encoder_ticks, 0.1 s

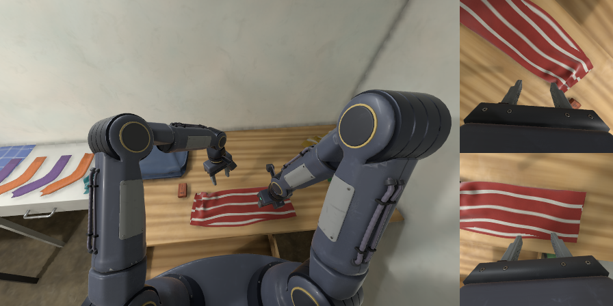R joints -24 30 -27 134 -30 9 17, 368 -193 918, 18 4 -98, 21 -98 0, 60. L joints -18 56 8 83 -24 55 -107, 494 -12 930, -11 -6 -99, -54 84 0, 59. Torso joints 584. Base. Head -6 49. Camera 67 -9 1596, 65 -6 -76, -10 -100 0
1779,2389,1744,3572,1702,2150,2239,60,1840,2691,2141,2994,1775,2676,834,59,584,0,0,2048,1984,2603

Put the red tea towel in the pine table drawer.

1689,2460,1691,3590,1733,2076,2308,60,1828,2745,2162,2946,1755,2690,775,59,584,0,0,2048,1984,2603
